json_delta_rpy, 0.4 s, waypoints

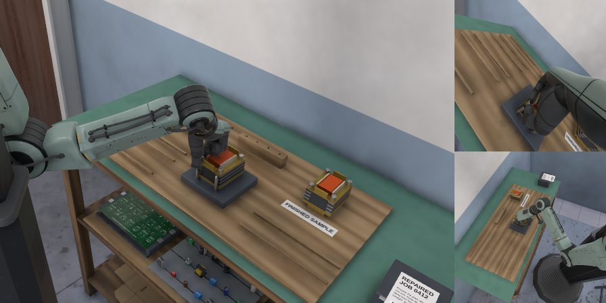R 202 -451 88, 0 0 -100, 87 -49 0, 5, tips 23 39 129, 24 74 131, 8 52 89, -14 48 79. Base. Camera -632 -324 744, 79 -18 -59, -16 -98 9

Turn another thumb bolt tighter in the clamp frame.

{"arm": {"position": {"x": -0.1, "y": -0.1, "z": -0.2}, "rotation": {"roll": 0.1, "pitch": 0.0, "yaw": -0.1}, "grip": 0.00, "thumb": {"thumb_x": -0.2, "thumb_y": -0.1, "thumb_z": 0.0}, "index": {"index_x": 1.0, "index_y": -6.9, "index_z": 0.1}, "middle": {"middle_x": 0.1, "middle_y": 0.1, "middle_z": 0.3}, "ring": {"ring_x": 0.0, "ring_y": 0.0, "ring_z": 0.1}}}
